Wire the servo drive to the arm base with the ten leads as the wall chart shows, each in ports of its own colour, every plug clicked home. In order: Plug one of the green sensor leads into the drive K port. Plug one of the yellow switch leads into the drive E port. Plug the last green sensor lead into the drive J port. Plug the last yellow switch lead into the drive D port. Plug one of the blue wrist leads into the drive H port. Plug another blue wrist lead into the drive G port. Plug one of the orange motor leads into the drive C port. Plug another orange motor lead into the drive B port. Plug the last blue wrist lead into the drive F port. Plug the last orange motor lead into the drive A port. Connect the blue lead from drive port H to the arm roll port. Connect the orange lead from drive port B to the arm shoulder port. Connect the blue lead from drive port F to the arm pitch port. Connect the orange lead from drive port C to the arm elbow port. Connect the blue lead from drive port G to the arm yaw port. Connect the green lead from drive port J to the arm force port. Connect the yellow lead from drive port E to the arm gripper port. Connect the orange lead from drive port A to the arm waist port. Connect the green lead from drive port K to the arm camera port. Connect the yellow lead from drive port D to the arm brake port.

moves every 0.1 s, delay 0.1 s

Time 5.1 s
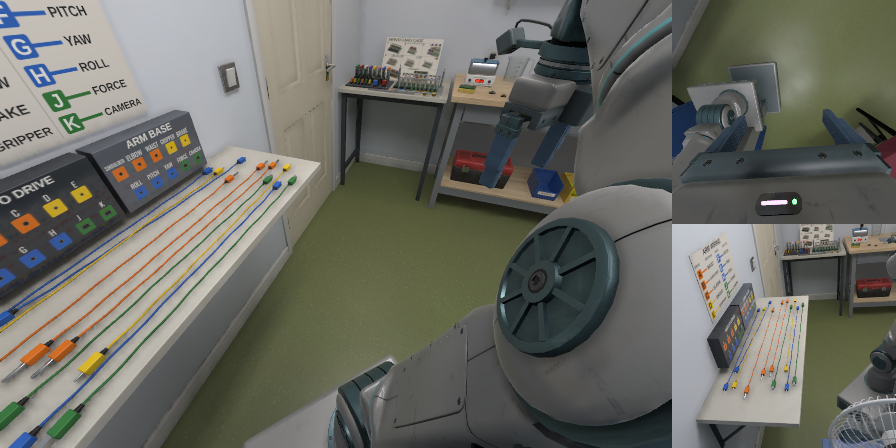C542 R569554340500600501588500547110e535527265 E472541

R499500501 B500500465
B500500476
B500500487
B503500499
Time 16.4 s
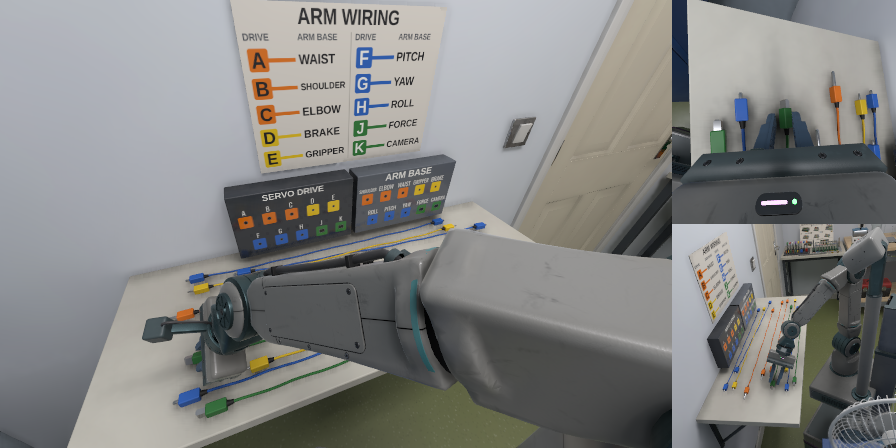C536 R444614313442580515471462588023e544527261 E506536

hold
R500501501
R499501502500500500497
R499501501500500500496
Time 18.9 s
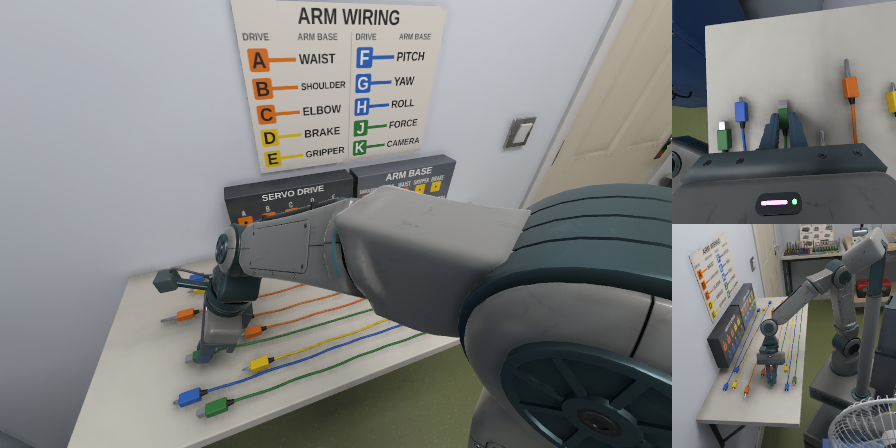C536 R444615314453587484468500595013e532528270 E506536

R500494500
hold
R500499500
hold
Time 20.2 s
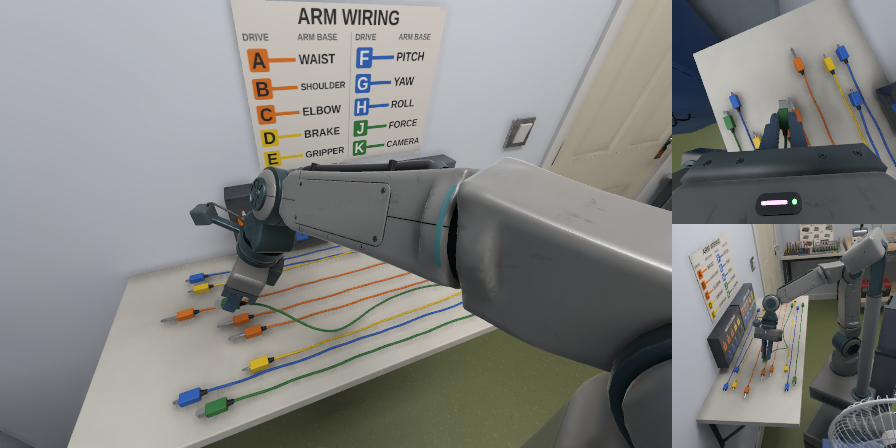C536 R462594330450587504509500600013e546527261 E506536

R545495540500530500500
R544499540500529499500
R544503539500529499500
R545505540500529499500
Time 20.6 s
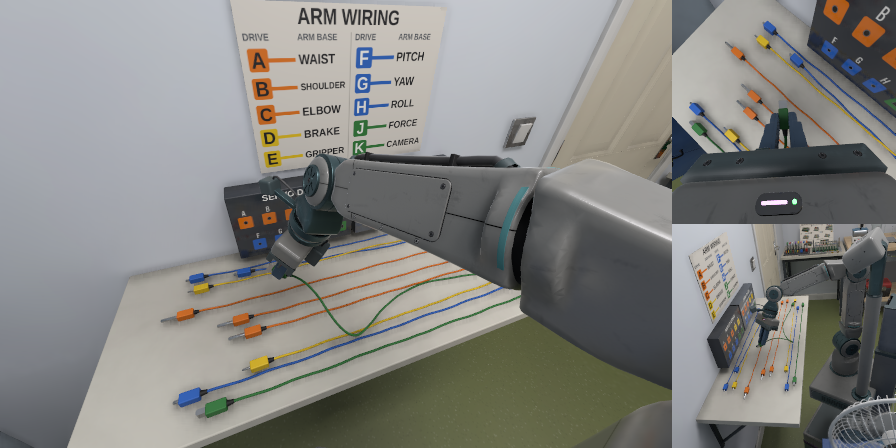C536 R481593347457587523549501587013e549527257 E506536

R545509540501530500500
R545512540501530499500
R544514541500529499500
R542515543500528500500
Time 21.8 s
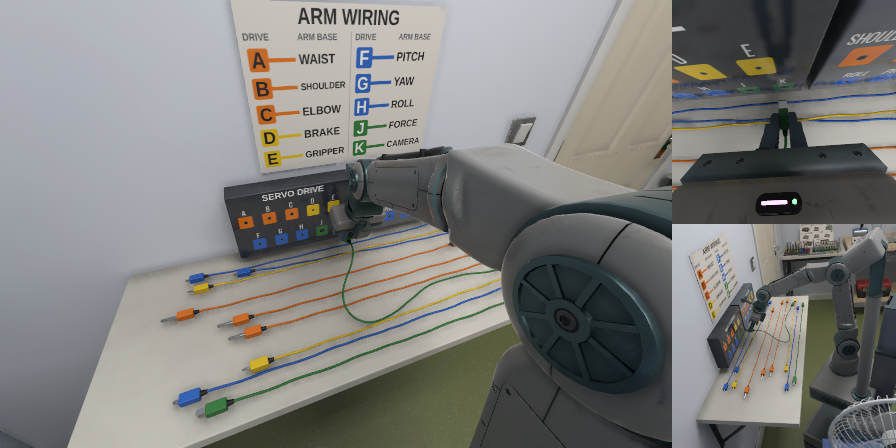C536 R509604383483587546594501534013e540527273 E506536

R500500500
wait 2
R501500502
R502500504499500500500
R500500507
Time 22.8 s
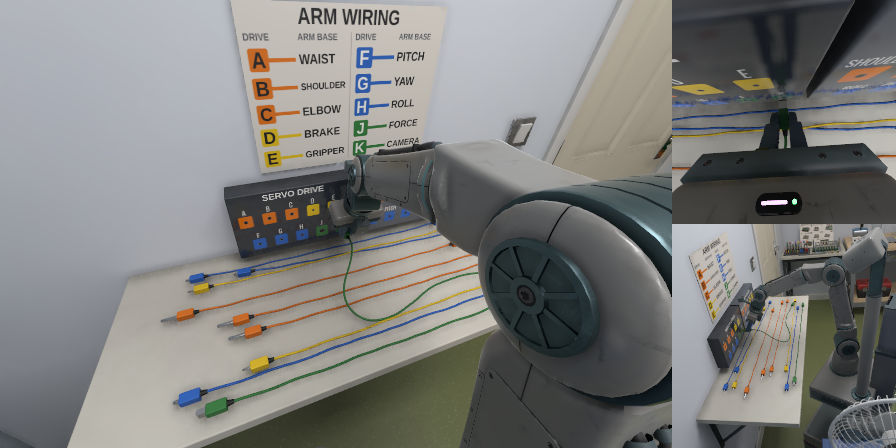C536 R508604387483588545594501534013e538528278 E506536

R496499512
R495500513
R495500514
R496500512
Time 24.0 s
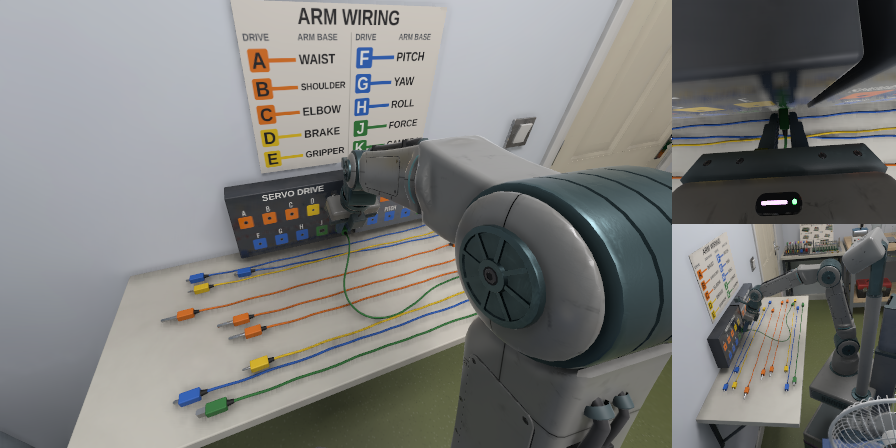C536 R507604390483588545594501533026e536529281 E506536

R500500499501500500500
R500498498
R501489494500499500500
R499480488500497500500
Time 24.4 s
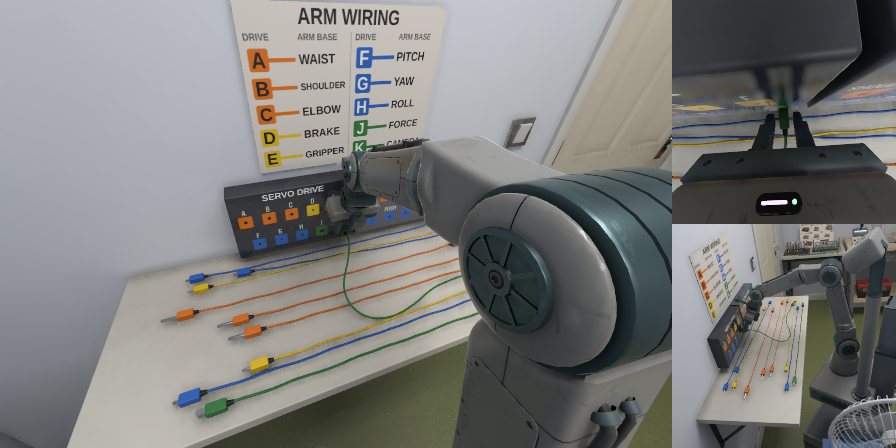C536 R507603390483588545594501533026e537529280 E506536

R486475477501488499500
R469476469501479498500
R457482466501473498500
R452489468502470498500
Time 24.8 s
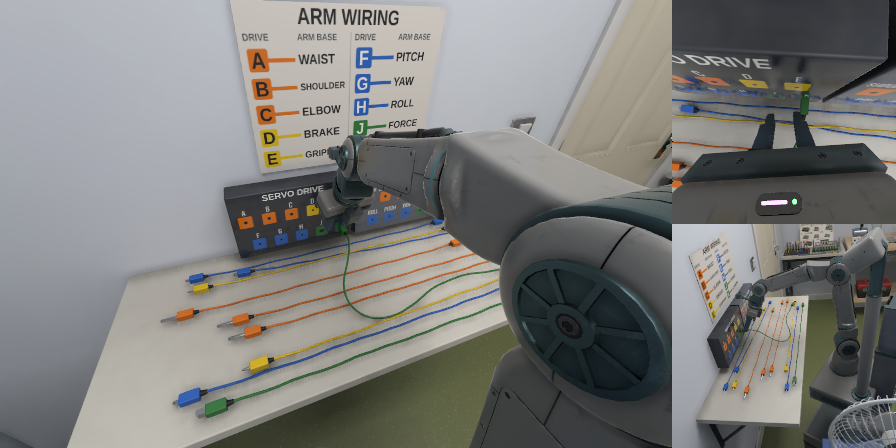C536 R496593378474587541582498557026e540527272 E506536

R450496470502469499500
R449499471502469499500
R449503474502469499500
R448506475502469499500
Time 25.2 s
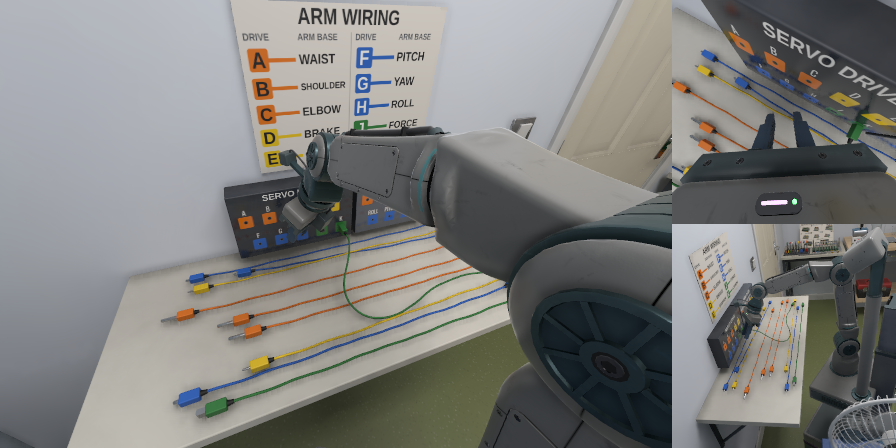C536 R475592366460587529550494587026e538527271 E506536

R447510478502469500500
R446513479502468501500
R446517481502469501500
R446519483502470501500e473509525
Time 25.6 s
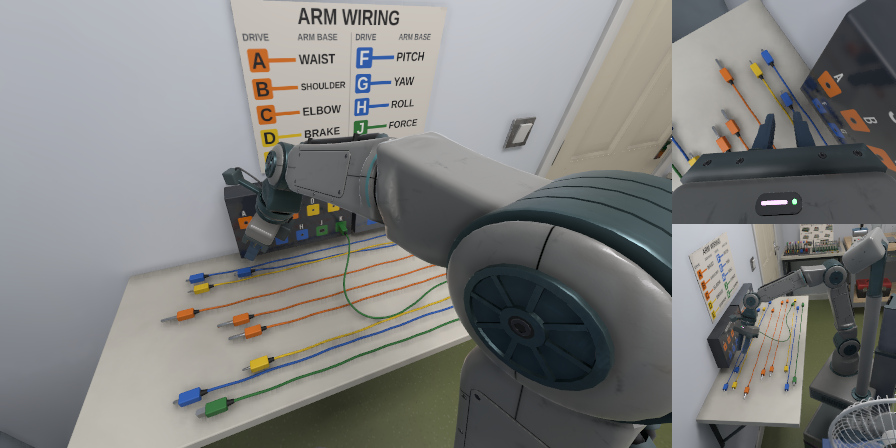C536 R453597357451586512507491599026e531529280 E506536

R448520484502473501500
R454521486502478501500
R468518492501487501500
R481513496501494501500
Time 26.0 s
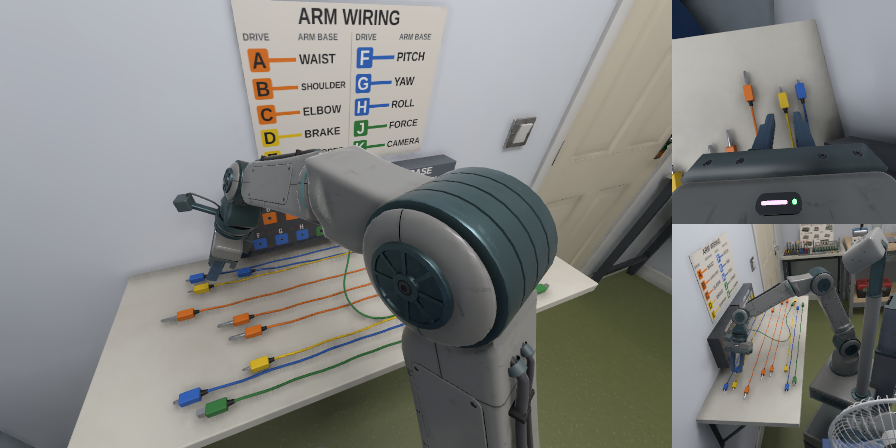C536 R434606352449586498476488596026e521534289 E506536

R490508498
R495506499
R498503500
hold
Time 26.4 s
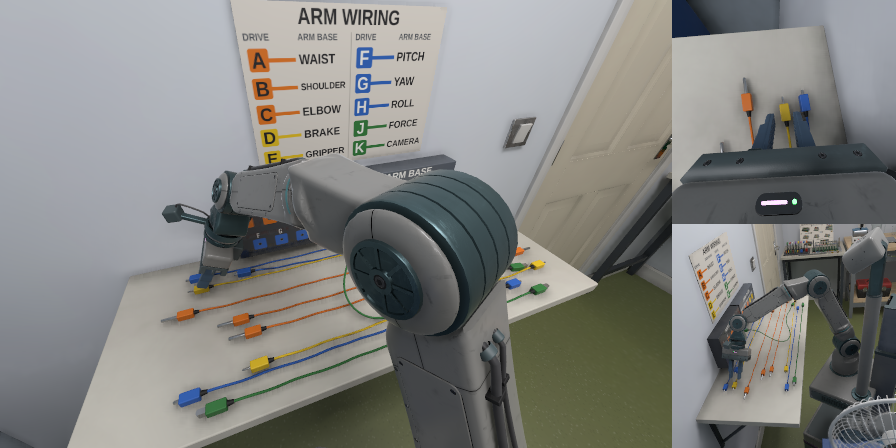C536 R431609351449586498474487596026e519535290 E506536

hold
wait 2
R496507501
R492513501499500499500
R492518502
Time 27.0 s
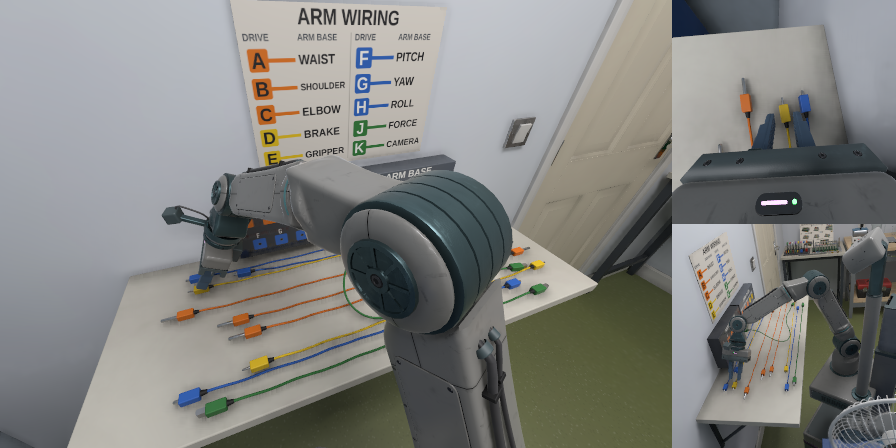C536 R430610352449586498475488596026e518535291 E506536

R496516501
R499510500
R500504500
hold
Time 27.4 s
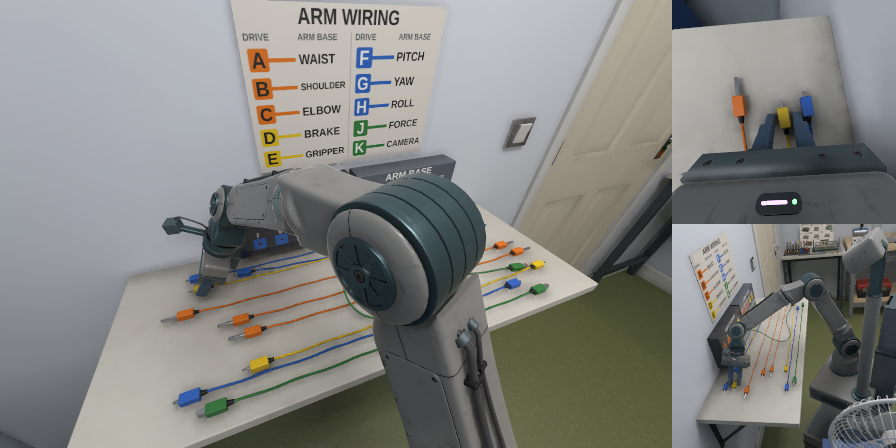C536 R428616352450586497474488596026e516537294 E506536

hold
R500499500500500500474
hold
R500500500
hold
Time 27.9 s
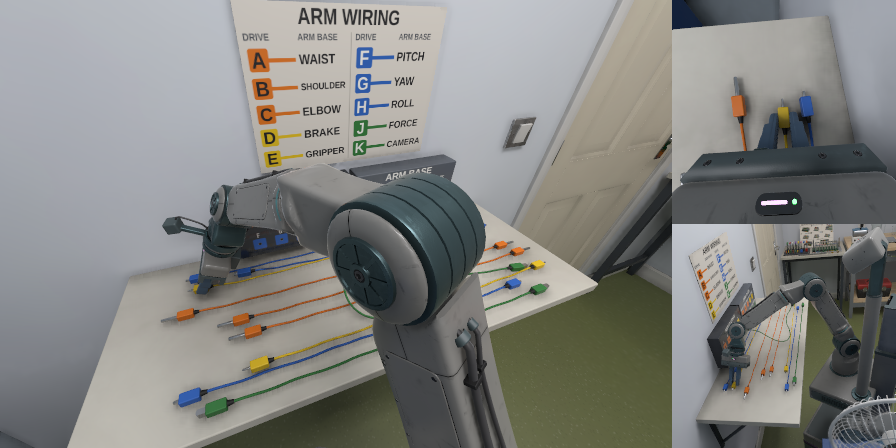C536 R428616352449586497474488596015e516537294 E506536

hold
hold
R501489499
R503477498500501500500
R513464498500506500500
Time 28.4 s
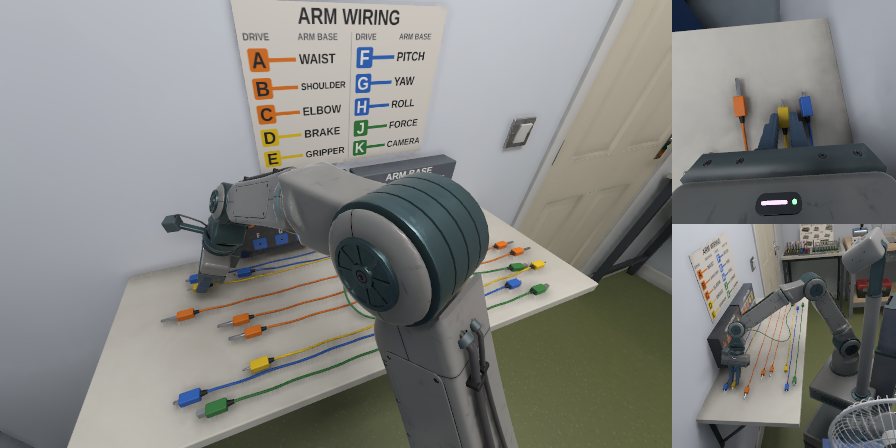C536 R429611352449586497475489596015e517536292 E506536

R525458500499512500500
R538457503499519499500
R546460506498524499500
R551465507498527500500
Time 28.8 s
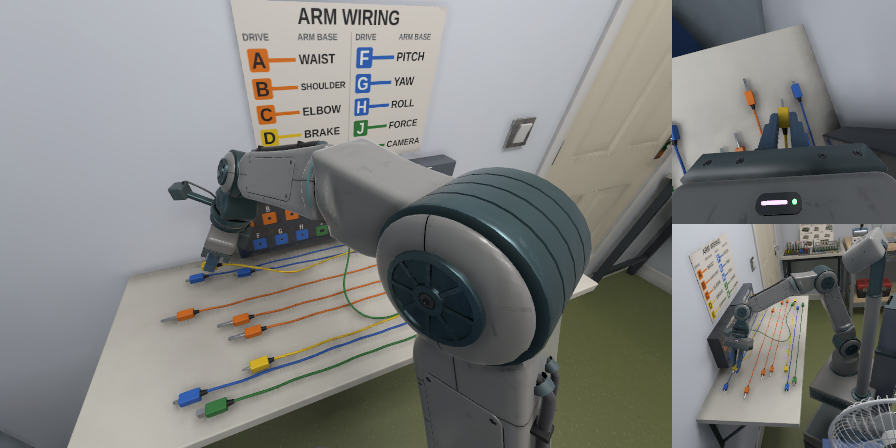C536 R440596352450586506495490599015e524531284 E506536

R554469509498528500500
R555474511498529500500
R555480512498529500500
R555486514498529500500
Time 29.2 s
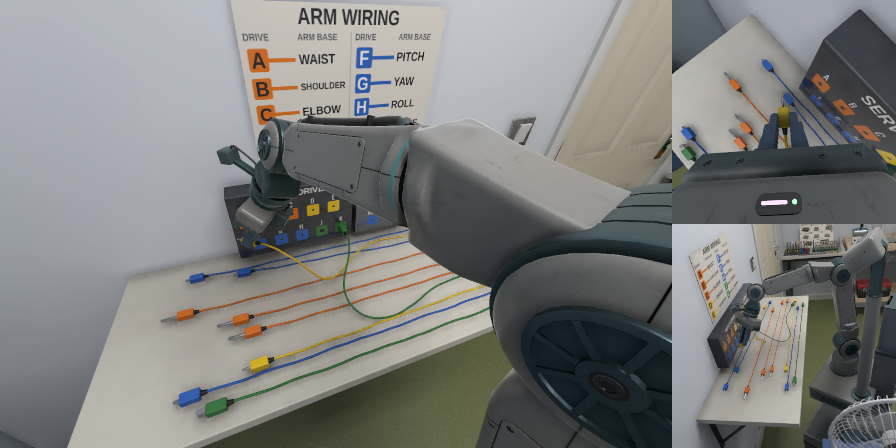C536 R465583357456586525540494592015e539527268 E506536

R554491516498530500500
R553498518498530501500
R552504519499530501500
R552508523499529501500
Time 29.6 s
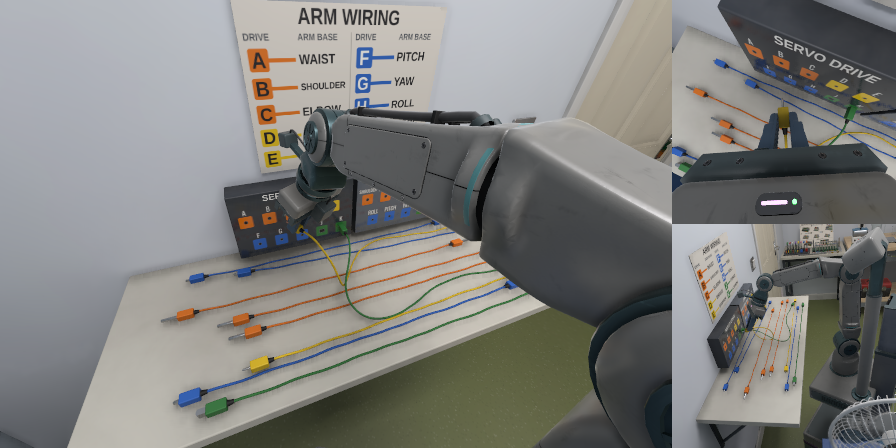C536 R488582364468586539575497567015e545527261 E506536

R549510526499529501500
R539510531499525502500
R527510532499519501500
R512507528500511500500
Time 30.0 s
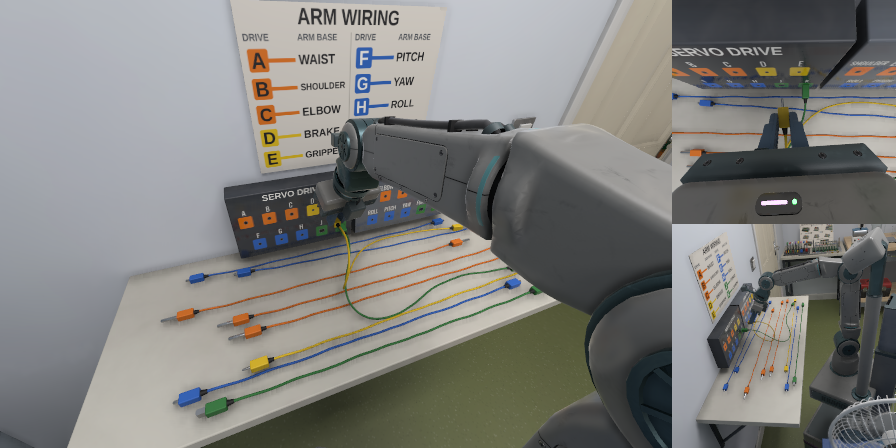C536 R504586376482587546593500537015e543527265 E506536

R501504520
R497501511
R497501507
hold
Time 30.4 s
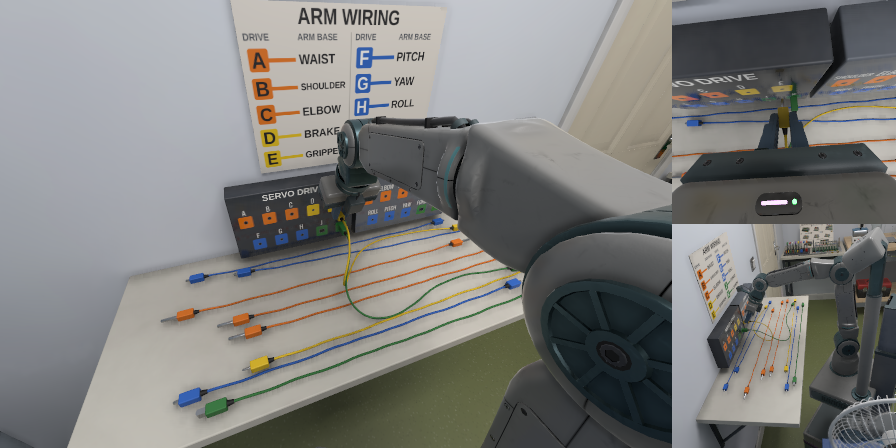C536 R504587382484587547594500533015e541527270 E506536

hold
hold
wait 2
R500499502500501501500
R500499505
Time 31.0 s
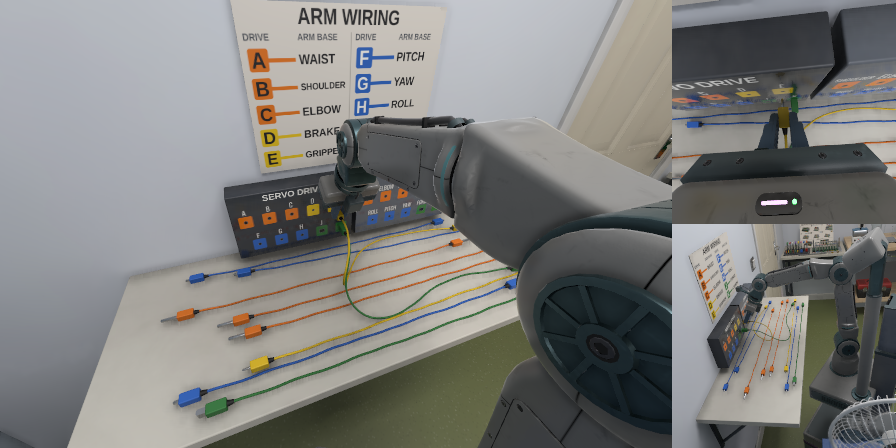C536 R504587382483586548594500533015e540527271 E506536

R500500507
R498501508
R497500510501500500500
R496499512
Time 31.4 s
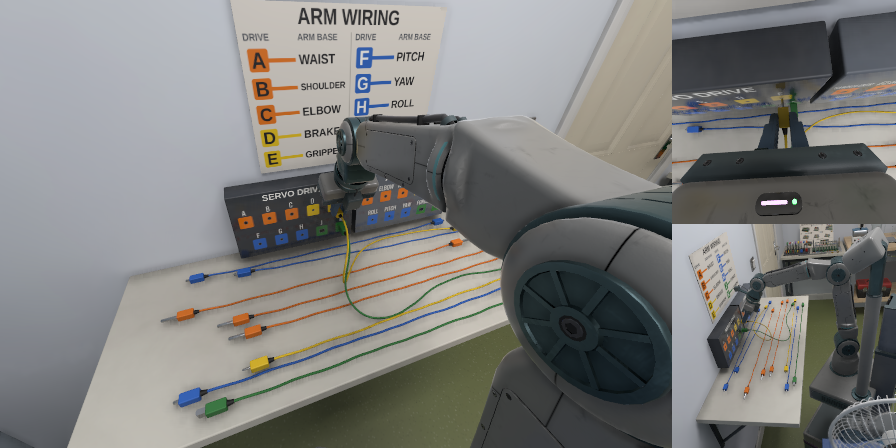C536 R504587386483586548595500532015e539528274 E506536

R496500514
R495500515
R496500513
R497500509502500501500
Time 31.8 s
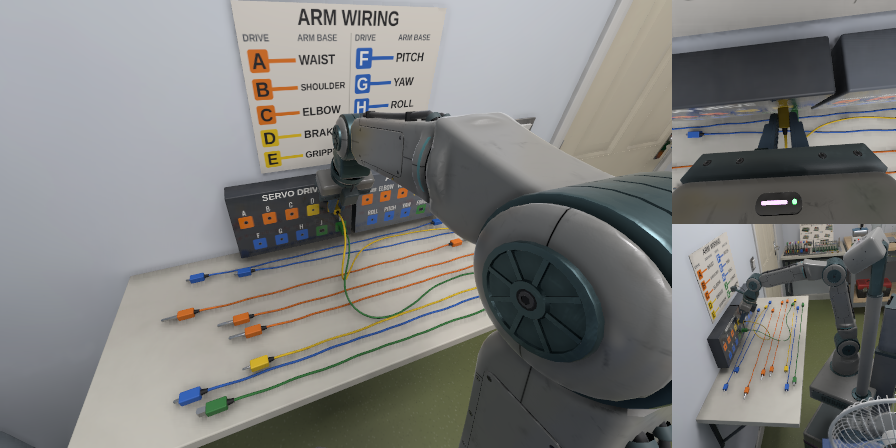C536 R502587389484587546595500533015e537528278 E506536

hold
hold
R499500504502500501508
R500500500502500501511
R501500499
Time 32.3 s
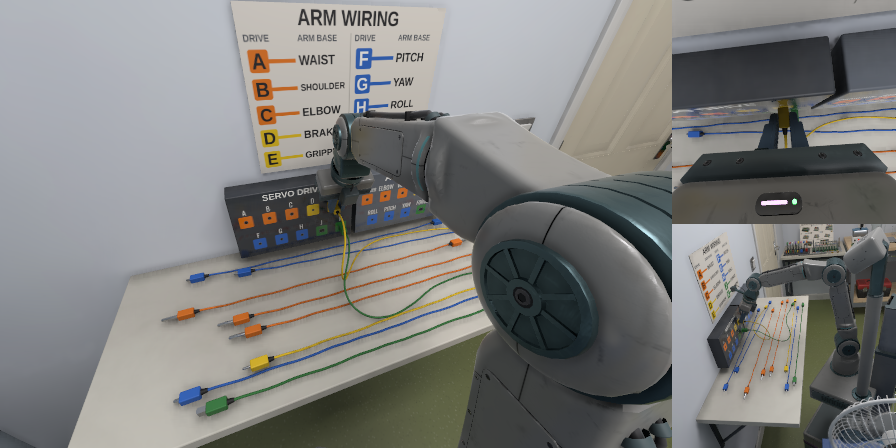C536 R503587389483587547595501533026e538528277 E506536

R501498496
R502489493501500500500
R501480485501497499500
R496475468502490498500
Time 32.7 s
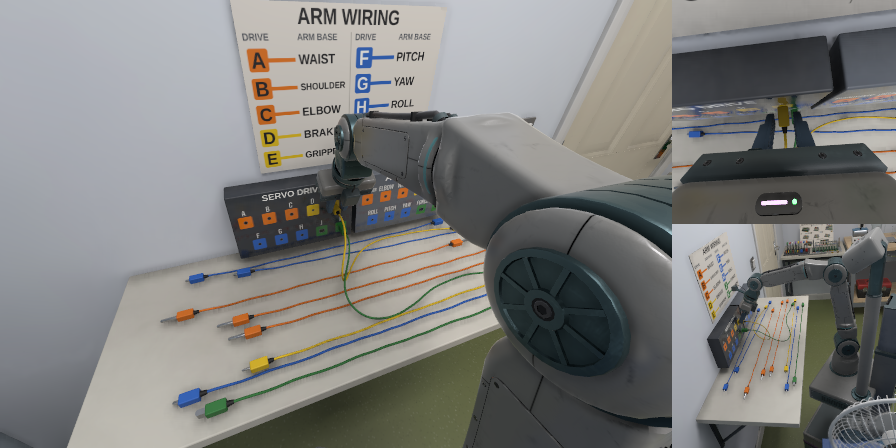C536 R503584386483586548594501533026e540527273 E506536

R488477452502481496500
R481482442503475494500
R477489439503471494500e525501461
R476496438504469494500
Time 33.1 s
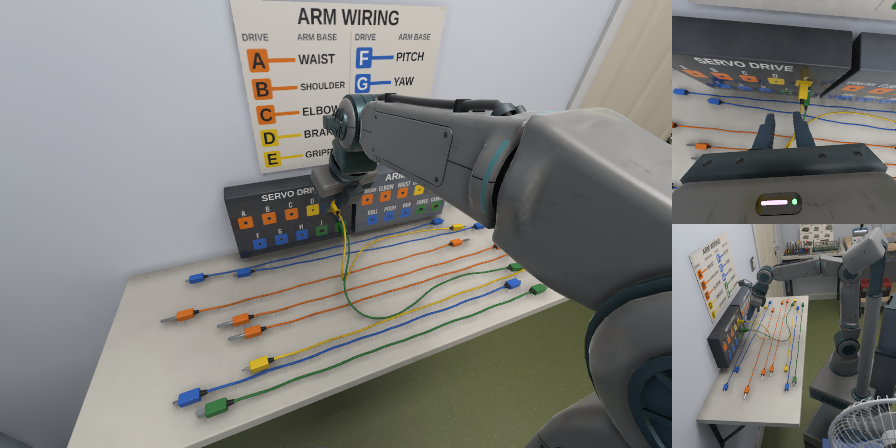C536 R499576370476586546584494554026e545527260 E506536

R476501438505469494497
R475507438505469495500
R475513438505469496500
R476519440506470497500
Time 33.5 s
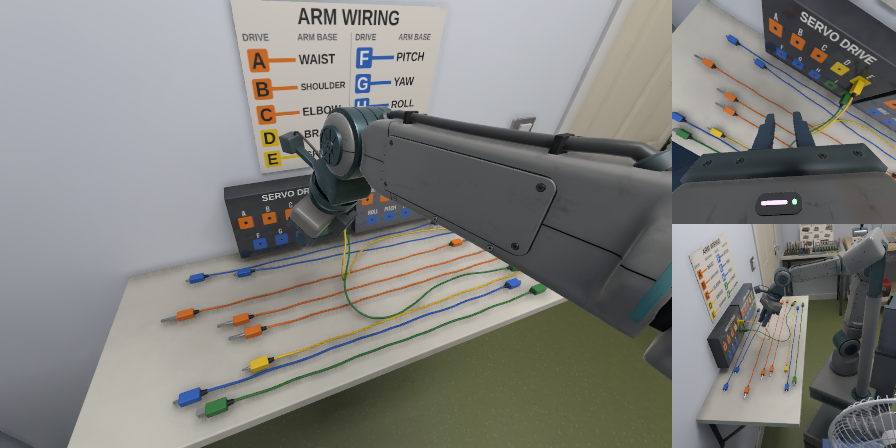C536 R487577341463585538548482586026e559530244 E506536

R476525441506470497496
R477530443506471498500
R478533445506472499500
R478535446506473500500
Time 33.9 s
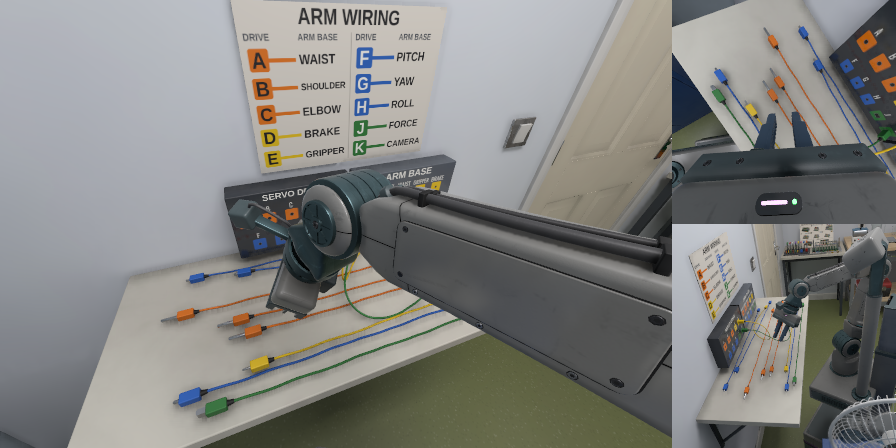C536 R478586319453583530512473596022e568532239 E506536

R477537449506474501500
R477536455505477501500
R477533462503481501500
R480526476502488501500
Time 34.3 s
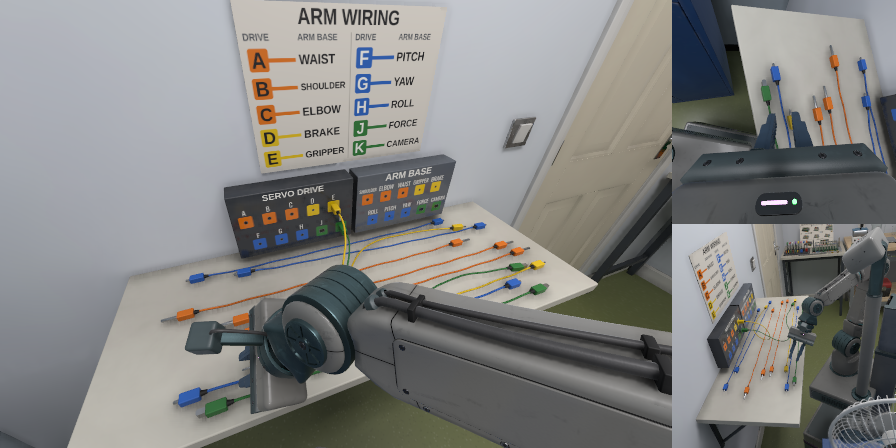C536 R467602296444581517475464590022e574533244 E506536

R485518489501494501500
R490510497
R494506500
hold
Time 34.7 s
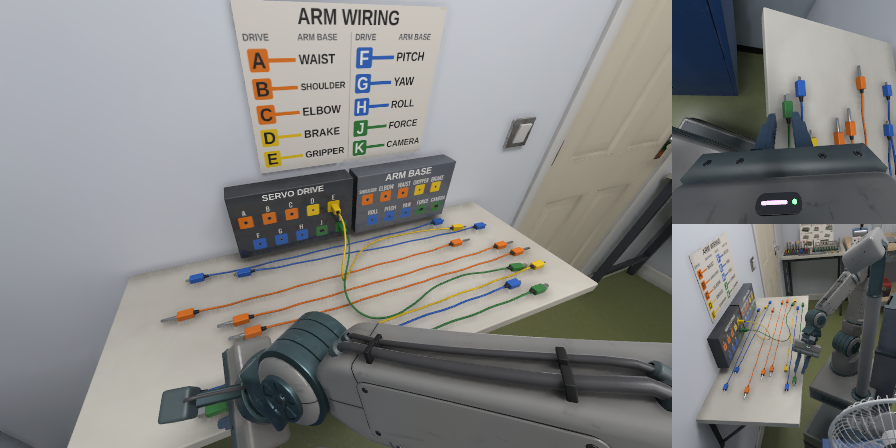C536 R462609291442580514468462587022e571531248 E506536

R499500500
hold
hold
R500500501
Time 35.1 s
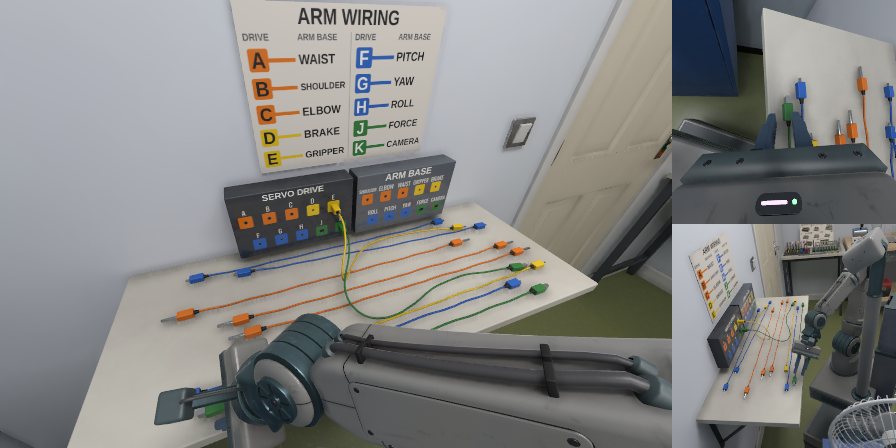C536 R461610291442580514468462587022e570531248 E506536

hold
hold
hold
R494501502
R489503504499501499500
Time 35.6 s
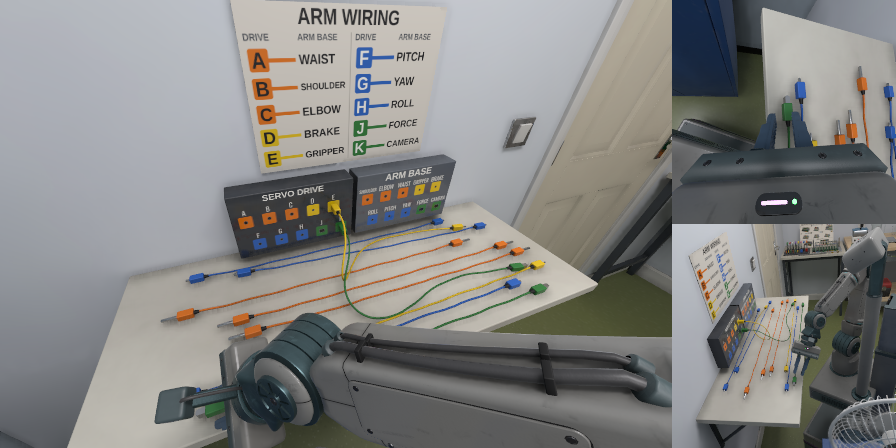C536 R460610292442580514468462587022e569531249 E506536

R489506503
R494507502
R499506500
R500505500
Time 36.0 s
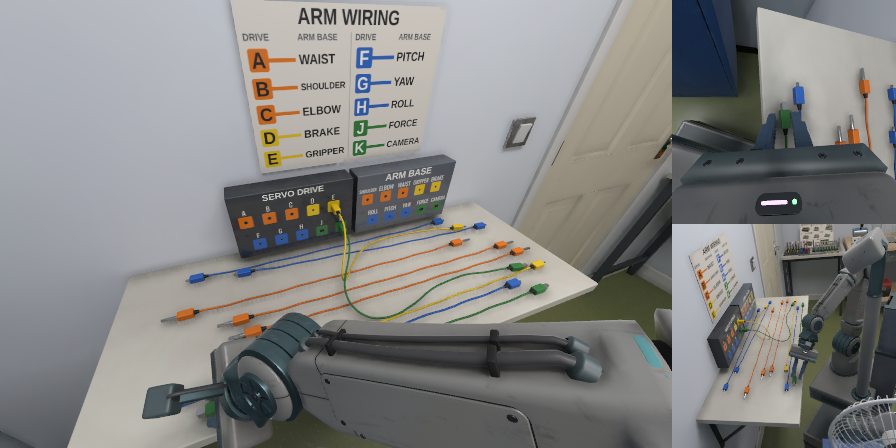C536 R457612293443581513469463588022e565529251 E506536

hold
R500501500
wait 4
R501501500
R501503500
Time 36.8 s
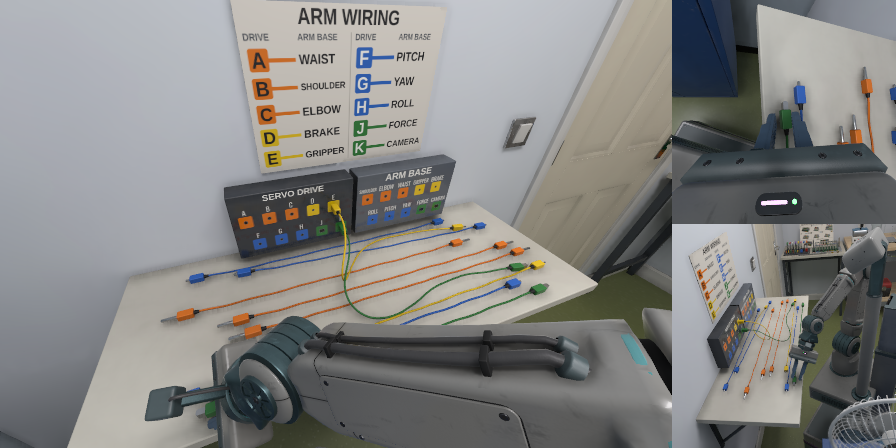C536 R457613293442581513469463588022e564529251 E506536

R500504499
R500505499
R500506500
R500500500
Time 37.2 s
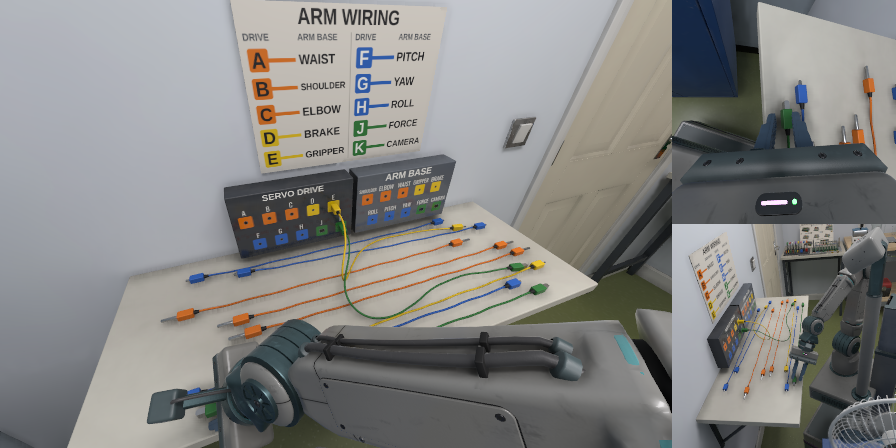C536 R457614293442580514469463587022e564529252 E506536

R500499500
hold
hold
hold
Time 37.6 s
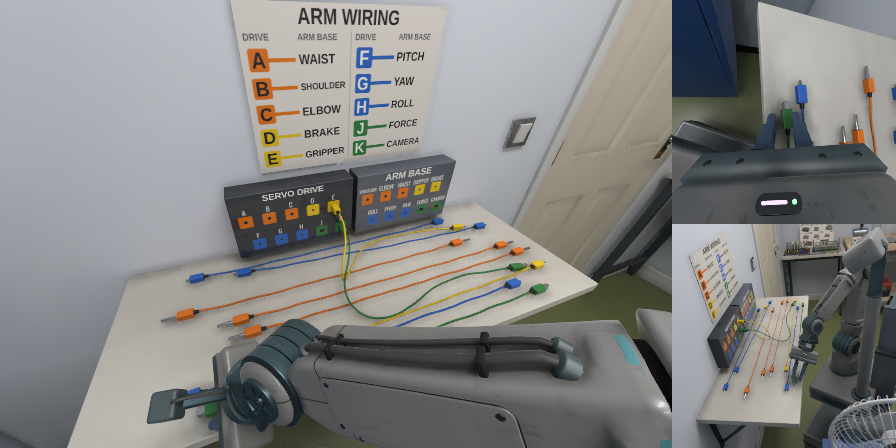C536 R457614293442581513469463588022e564529252 E506536

hold
R500501500
R500502501
R500502502
R499502504
R498502505500501500500
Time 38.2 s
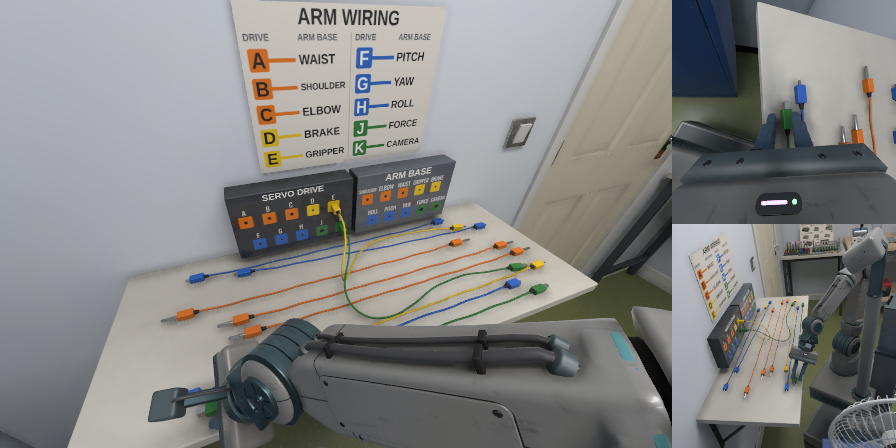C536 R457614293442580514469463587022e563529252 E506536

R499502504
R499501502500500500500
R500501501
hold
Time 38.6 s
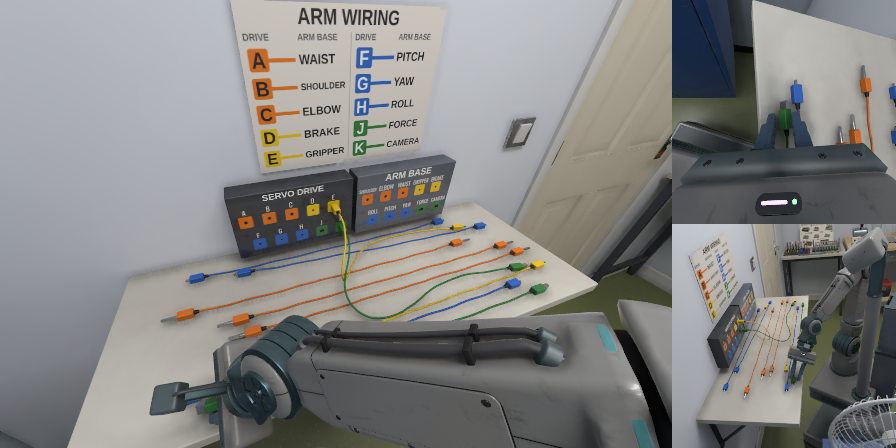C536 R457614295442580514469462587022e563529252 E506536

hold
hold
R500500500500500500497
hold
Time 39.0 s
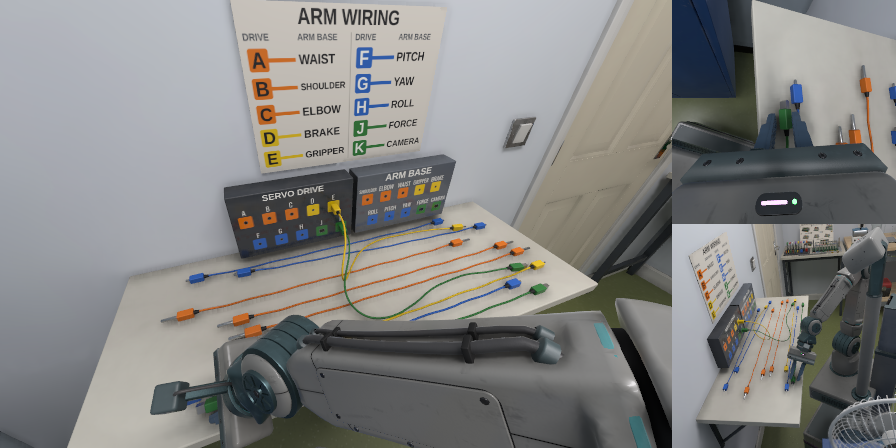C536 R457614295442580514469462587022e563529253 E506536

R501501499500500499497
hold
hold
R500501500499500500500
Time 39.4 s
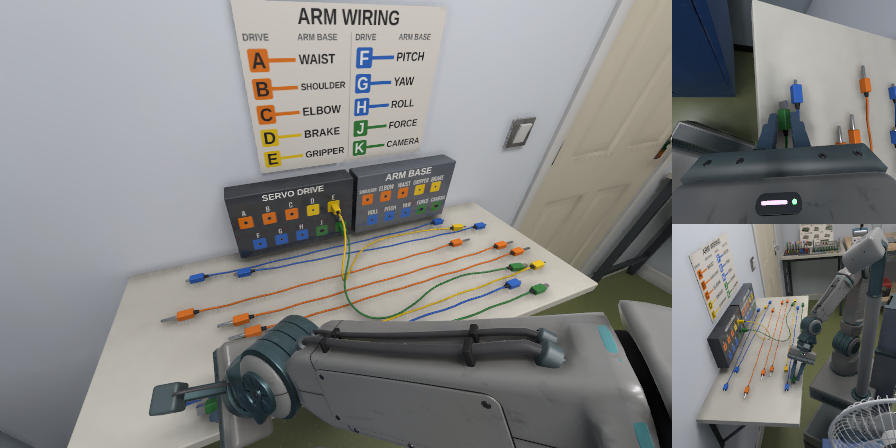C536 R457614295442580514469462587018e563529252 E506536

R500502500496500499500
R499502501490500497500
R499504501486500495500
R499505502483500494500
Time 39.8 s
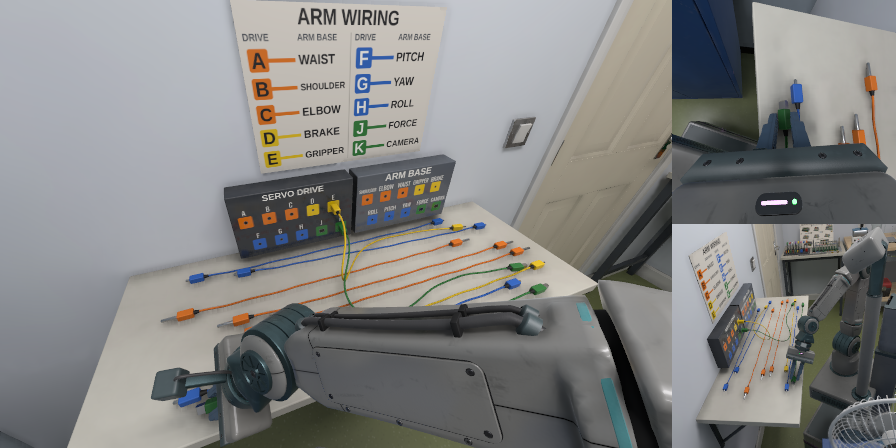C536 R456614295444583507468471590018e561529254 E506536

R499504502483500493497
R499501503483500494500
R499501502486500495497
hold
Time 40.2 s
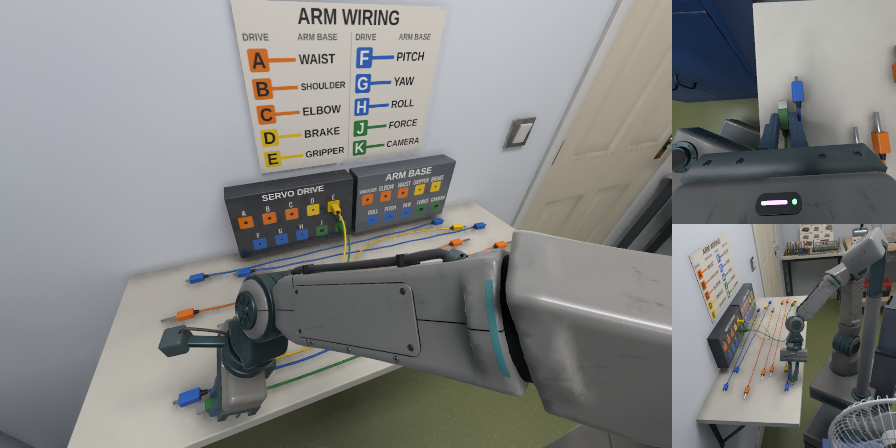C536 R456616296453587485466498594013e551527261 E506536

hold
R500500500500500500496
R500500500500500500509
R500499500500500500490
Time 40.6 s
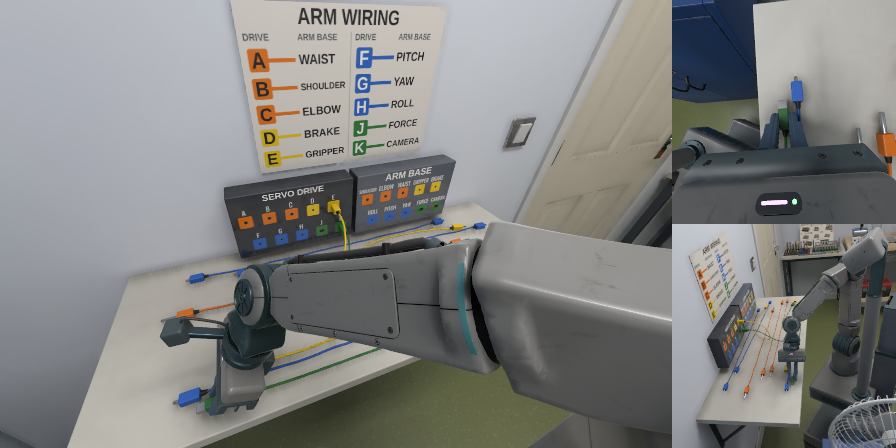C536 R456616296453587483466500594013e550527261 E506536

R500496500
R500493500
R500491500
R500491500
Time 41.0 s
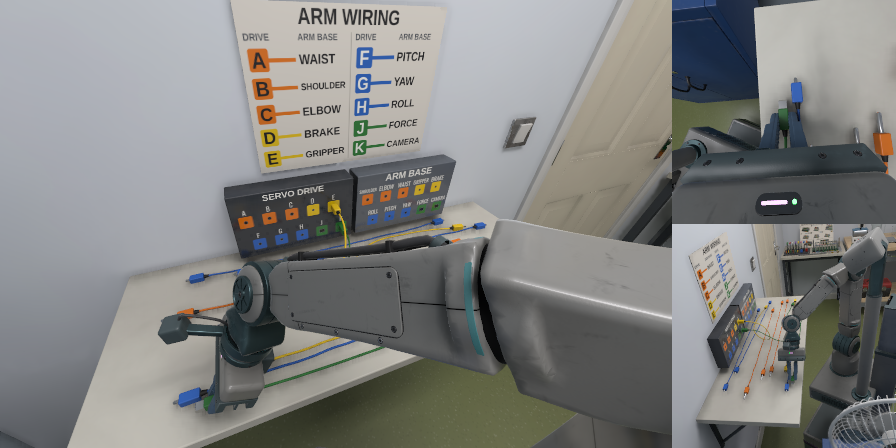C536 R456614296453587484466500594013e550527261 E506536

R500494500
hold
hold
hold
R501488501
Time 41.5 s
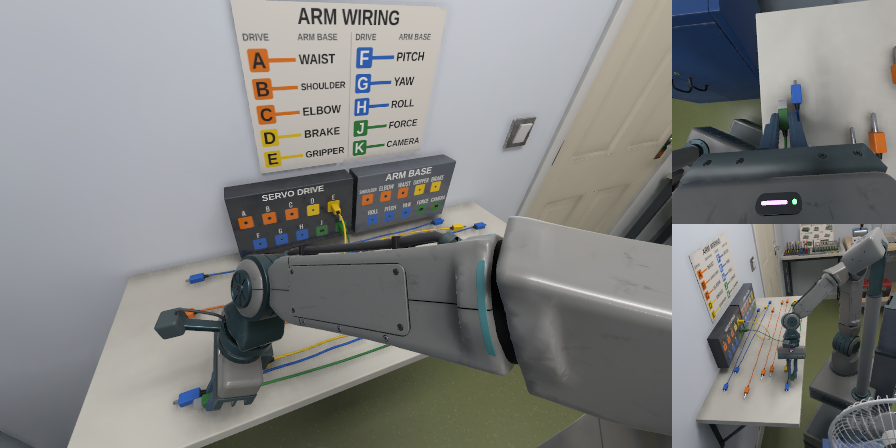C536 R456612296453587483466500594013e552527261 E506536

R502476503501501500500
R508467514501508500500
R516465528500517500500
R523471540500524500500
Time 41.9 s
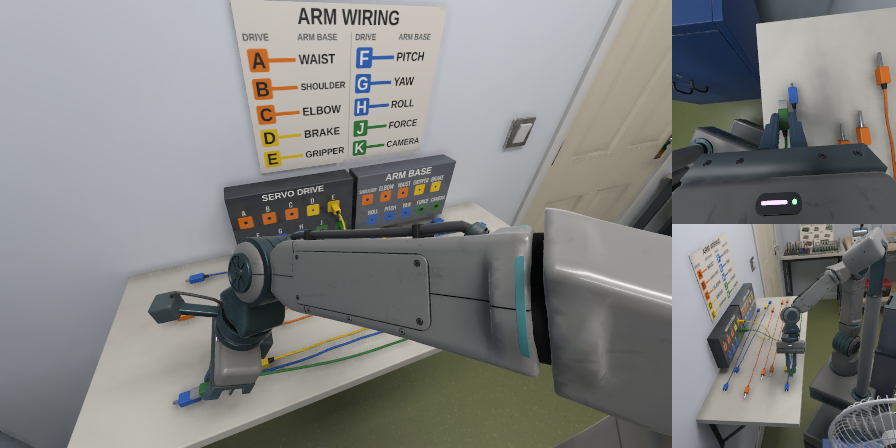C536 R457604298453587486470499596013e555527259 E506536

R527480546500528500500
R527487549501530499500
R528491550501531499500
R528495549501530499500
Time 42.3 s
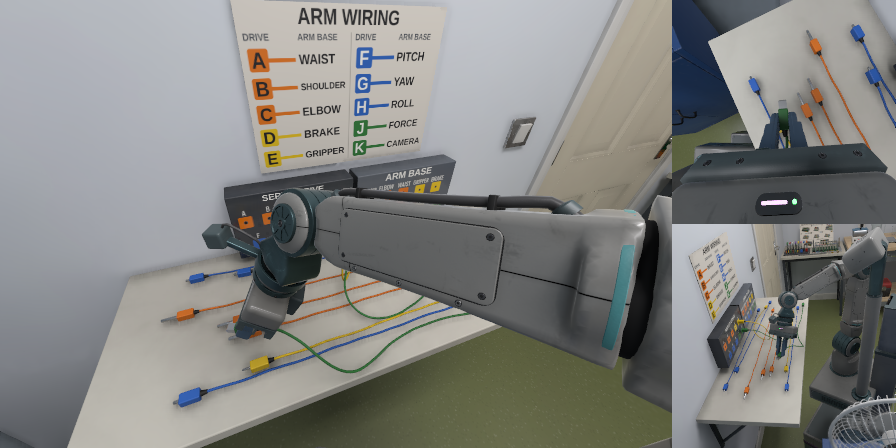C536 R468594316451587504508500600013e560528254 E506536

R529499549500530499500
R529503550500530499500
R529507550501530499500
R529510550501530500500
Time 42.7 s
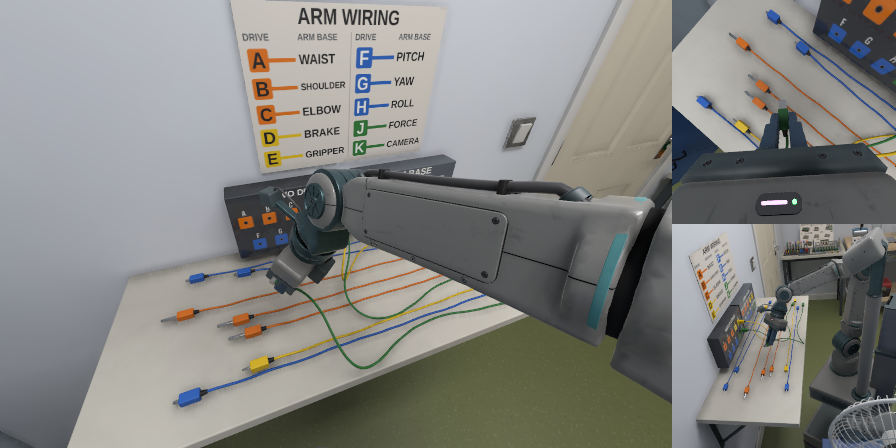C536 R482594339459587526554500584013e555528253 E506536

R528512550501530500500
R527515552500530499500
R525516554500529499500
R519514552500524500500
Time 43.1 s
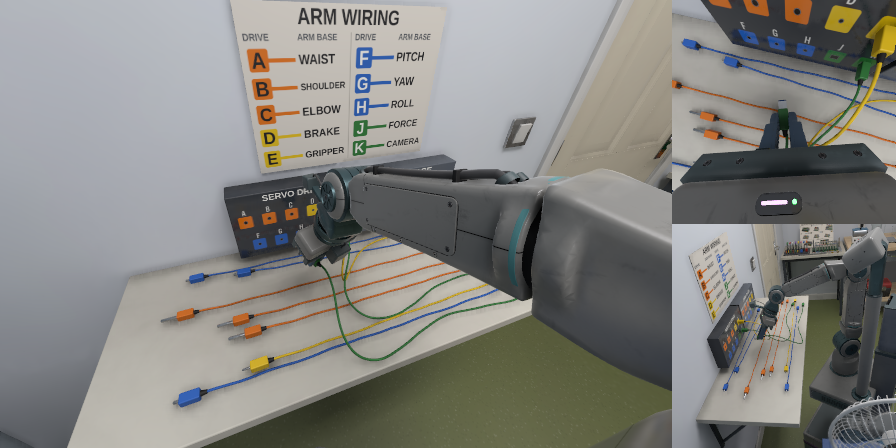C536 R492598358472588540581499558013e548527258 E506536

R511512546500518500500
R502508534500510500500
R497505523
R496502512501501500500
